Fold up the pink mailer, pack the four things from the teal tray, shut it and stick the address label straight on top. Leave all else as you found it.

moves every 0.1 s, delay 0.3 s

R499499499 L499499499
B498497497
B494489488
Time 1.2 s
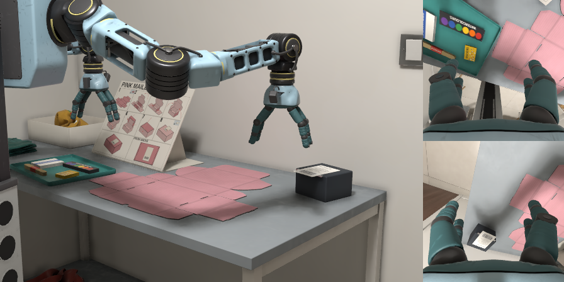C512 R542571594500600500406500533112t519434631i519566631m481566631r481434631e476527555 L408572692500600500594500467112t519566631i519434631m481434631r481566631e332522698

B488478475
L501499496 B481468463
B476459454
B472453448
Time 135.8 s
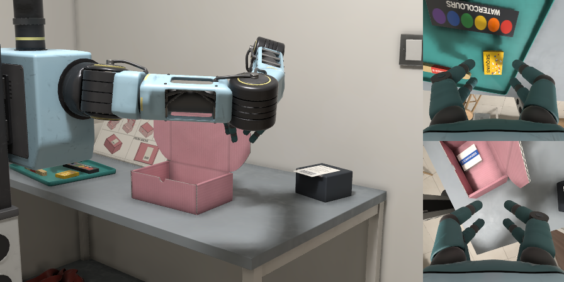C512 R518570607474592529589511544035t519474631i519525631m481525631r481475631e519537517 L384607696500600500582500443060t519538631i519462631m481462631r481539631e321538656

L500514499
hold
hold
Lt500495500i500505500m500505500r500495500
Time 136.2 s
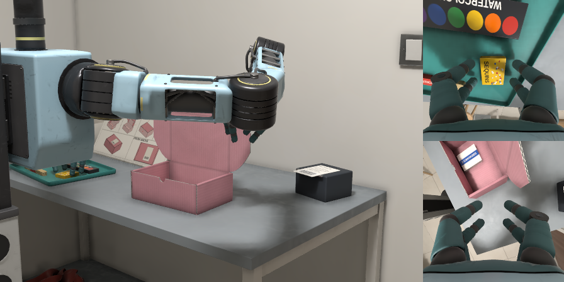C512 R518570607474592529589511544035t519474631i519525631m481525631r481475631e519537517 L384617696500600499582499443060t519538631i519462631m481462631r481539631e322541656

hold
Lt500495500i500505500r500495500
Lt500495500i500505500m500505500r500495500
Lt500495500i500505500m500505500r500495500
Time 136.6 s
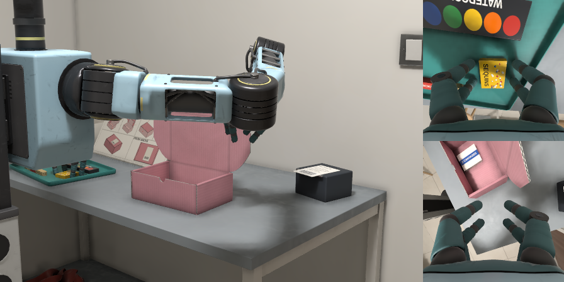C512 R519570607474592529589511544035t519474631i519525631m481525631r481475631e519537517 L384618696500600500582500443059t519538631i519462631m481462631r481538631e322541657

Lt500495500i500505500m500505500r500495500
Lt500495500i500505500m500505500r500495500
Lt500495500i500505500m500505500r500495500
Lt500501500i500501500m500505500r500495500
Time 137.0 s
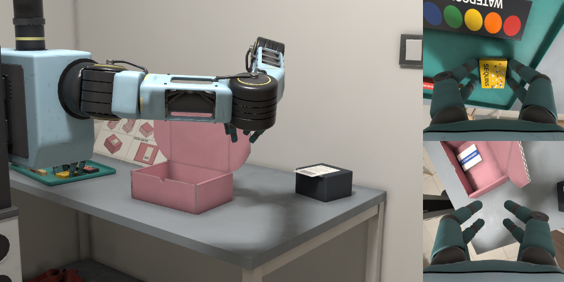C512 R519570607474592529589511544035t519474631i519525631m481525631r481475631e519537517 L384618696500600500582500443047t519531631i519467631m481466631r481532631e322541657

Lt500501500m500506500r500495500
Lt500497499i500504499m500504499r500497499
Lt500492499i500511498m500510498r500490498
Lt500488497i500517496m500516496r500484495
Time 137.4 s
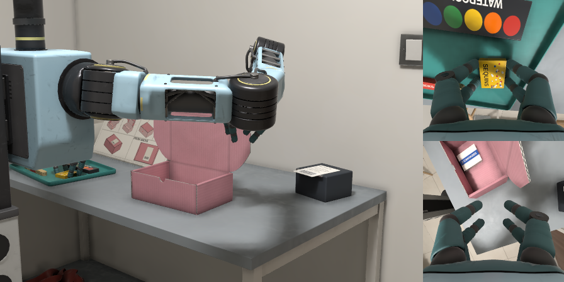C512 R519570607474592529589511544035t519474631i519525631m481525631r481475631e519537517 L384618696500600500582500443043t519528631i519469631m481469632r481528631e322541657

Lt500488497i500518495m500518495r500482495
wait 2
L501482497i500517496m500517496
L505464494
L521456484
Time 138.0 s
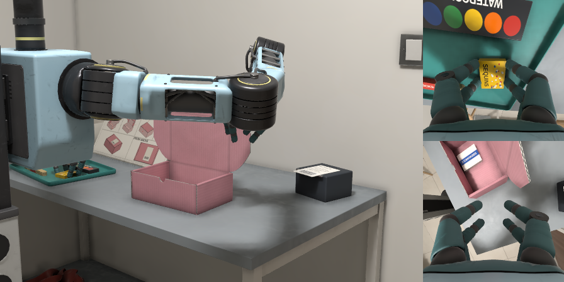C512 R518570607474592529589511544035t519474631i519525631m481525631r481475631e519537517 L384618696500600500582500443039t519526631i519471631m481471631r481526631e322541657

L538460471500501500500
L554468460500502500500
L561474455
L564476453500502500500e545516522
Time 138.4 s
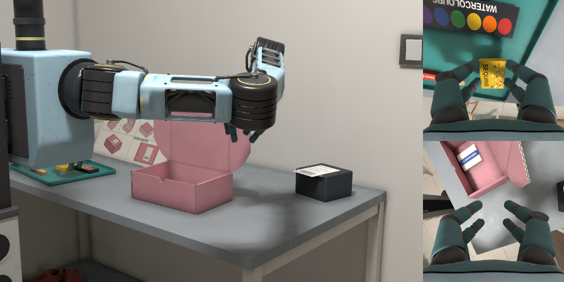C512 R518570607474592529589511544035t519474631i519525631m481525631r481475631e519537517 L386610694500600500582500443039t519526631i519471631m481471631r481526631e322539656

L565478452
L565480452
L566482451500501500500
L566486451
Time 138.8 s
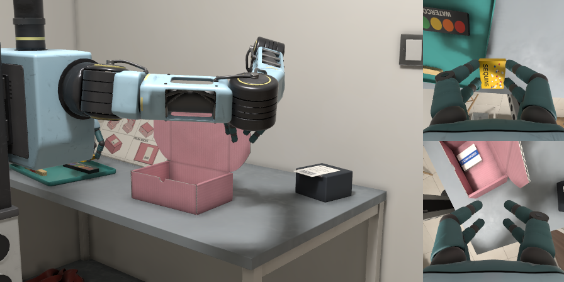C512 R519570607474592529589511544035t519474631i519525631m481525631r481475631e519537517 L406600681500600500581500441039t519526631i519471631m481471631r481526631e331544662

L567490451500501499500
L567494451
L567496451500501499500
L568497451
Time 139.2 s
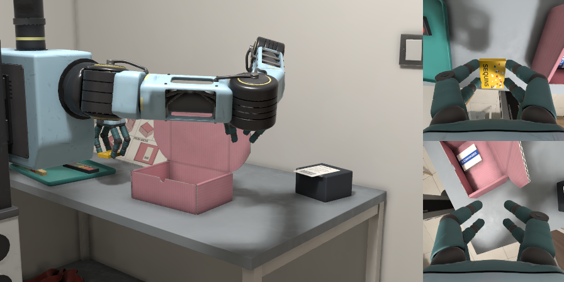C512 R519570607474592529589511544035t519474631i519525631m481525631r481475631e519537517 L428594665499600500580501441039t519526631i519471631m481471631r481526631e352549668

L568498451
L568498451
L567500451
L563505455
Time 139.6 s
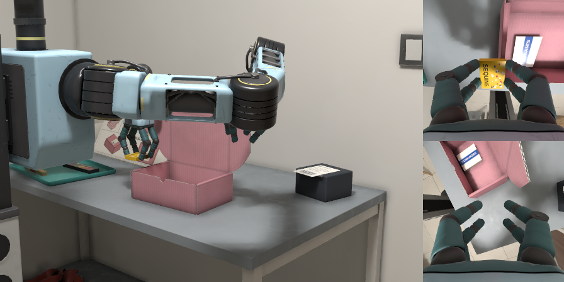C512 R519570607474592529589511544035t519474631i519525631m481525631r481475631e519537517 L450593650499600500580501440039t519526631i519471631m481471631r481526631e377552667

L555514460
L540533473
L525550485
L512557495
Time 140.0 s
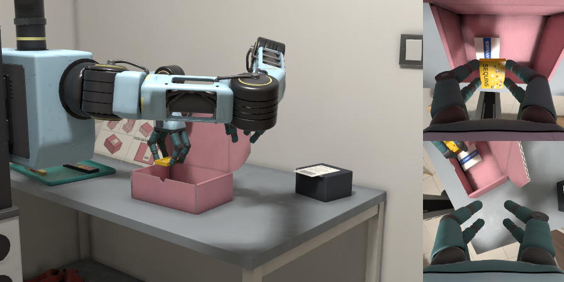C512 R519570606474592529589511544035t519474631i519525631m481525631r481475631e519537517 L473593634499600500580501440039t519526631i519471631m481471631r481526631e402551656

L504553500
L500542502
L498531502t500492498i500513497m500513497r500488497
L498518501t500497499i500505499m500504499r500496499
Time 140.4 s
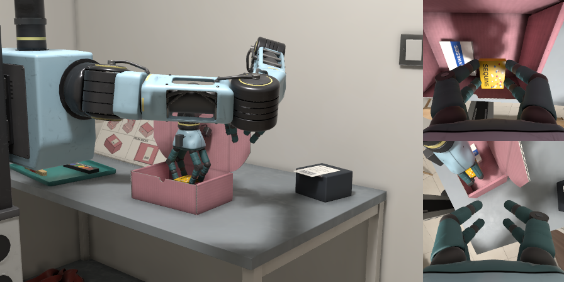C512 R519570606474592529589511544035t519474631i519525631m481525631r481475631e519537517 L484606627499600500580501440039t519526631i519471631m481471631r481526631e411554647

L498509501t500501500i500499500m500499500r500501500
Lt500503500i500497500m500497500r500503500
Lt500505500i500495500m500495500r500505500
Lt500510500i500492500m500492500r500510500
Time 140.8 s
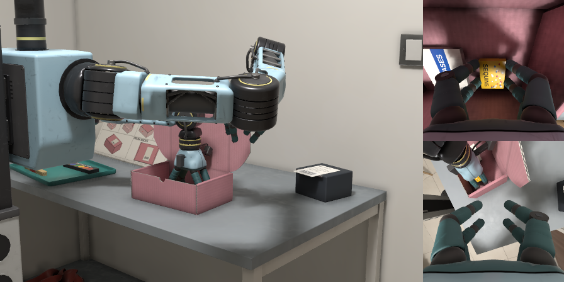C512 R519570606474592529589511544035t519474631i519525631m481525631r481475631e519537517 L485618627500600500580500440040t519526631i519470631m481470631r481526631e411559645

Lt500508500i500494500r500511500
Li500498500r500510500
Lt500501500r500507500
Lm500498500r500503500
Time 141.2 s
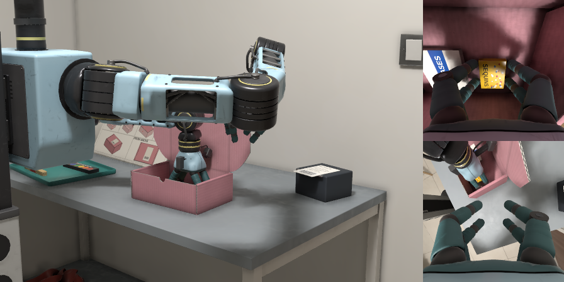C512 R519570606474592529589511544035t519474631i519525631m481525631r481475631e519537517 L485619627500600500580500440051t519532631i519465631m481465631r481531631e410559645

Lr500498500
Li500501500
Lt500498500i500503500m500503500
Lt500494500i500508500m500509500r500492500
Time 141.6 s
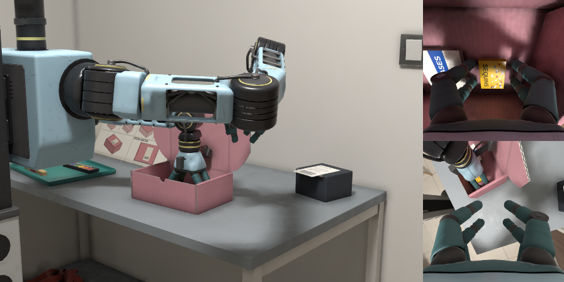C512 R519570606474592529589511544035t519474631i519525631m481525631r481475631e519537517 L485619627500600500580500440058t519537631i519463631m481461631r481539631e410559645

Lt500500501i500501500m500503500r500498500
Lt500502500i500499500
Li500497500m500498500
L498501500t500503500
hold
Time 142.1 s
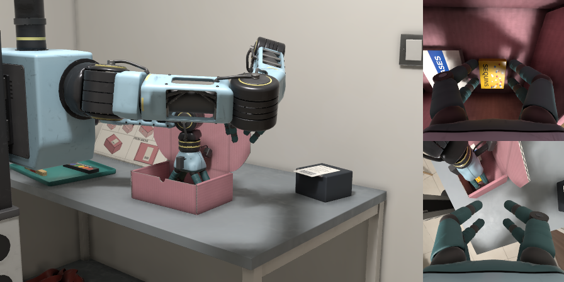C512 R519570606474592529589511544035t519474631i519525631m481525631r481475631e519537517 L485618627500600500580500440051t519534631i519466631m481465631r481535631e410559645

hold
L497482500
L497463500t500499500
L496442500t500499500
L492436502500499500500i500502500m500502500r500498500
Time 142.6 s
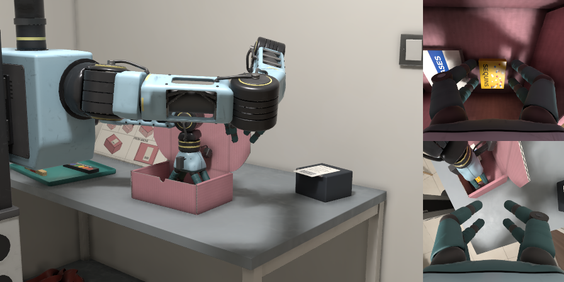C512 R519570606474592529589511544035t519474631i519525631m481525631r481475631e519537517 L485619627500600500580500440056t519537631i519464631m481464631r481536631e410559646

L479446512500496500500i500501500m500501500r500500501e487486518
L463463523499492501500e470495527
L448480535499488501500i500499500e455503533
L439490542500485501500e444498537
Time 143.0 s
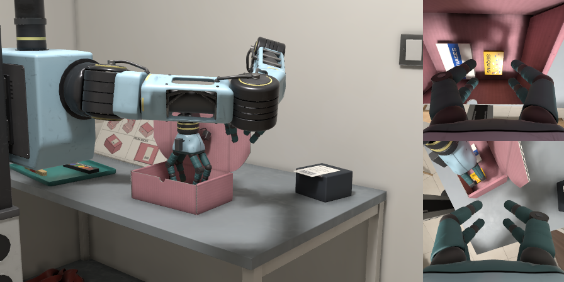C512 R519570606474592529589511544035t519474631i519525631m481525631r481475631e519537517 L484604627501600500580500440056t519536631i519464631m481464631r481536631e410553649

L434495545500484501500e436494536
L432497545500484501500r500500499e431493531
L432498545500484501500
L433499546500483501500
